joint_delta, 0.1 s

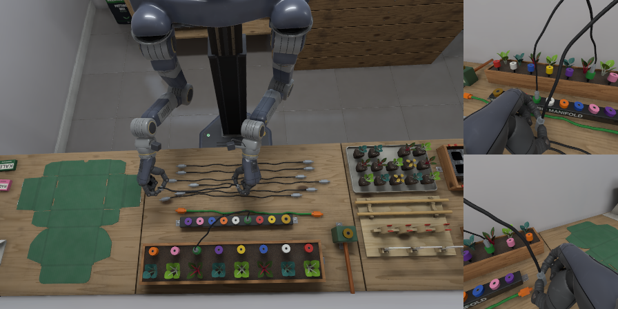R joints 0 2 17 117 15 -68 37, 494 -245 149, 41 49 -77, 77 -64 1, 3, tips 18 34 106, 18 59 108, 6 45 63, -10 43 56, -22 42 51. L joints -10 0 -17 108 -16 -58 70, 482 24 97, 31 -53 -79, -88 -47 -2, 3, tips 18 -33 106, 18 -58 108, 7 -45 65, -10 -42 58, -21 -41 52. Torso joints 658. Base. Camera 760 55 1143, -37 -4 -93, 2 100 -5

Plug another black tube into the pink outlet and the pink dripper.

R489576490426473530552497t500505498i501495498m500500500r500500499l501500500 L448575462420407493683497t500496498i501505498m500500500r500500500l500500499 B500500500
